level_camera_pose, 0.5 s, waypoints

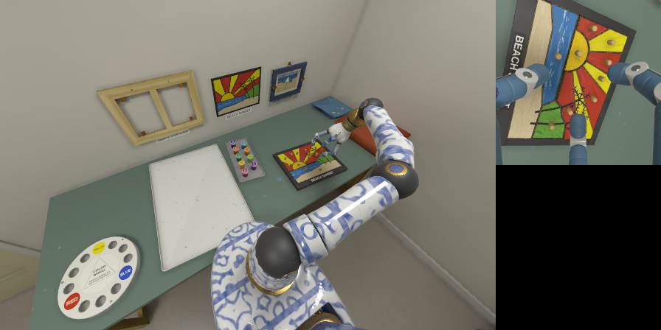R 350 587 587, -40 91 11, -20 -21 96, 61, tips 0 -39 146, 33 19 147, -33 19 146. Base. Head -29 51. Camera 801, 0 78 63, 100 0 0
R587647397460591511480479596061t500500500i500500500m500500500 B500500500 E500500

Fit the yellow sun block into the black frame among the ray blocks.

R588647396460591511479480596061t500499500
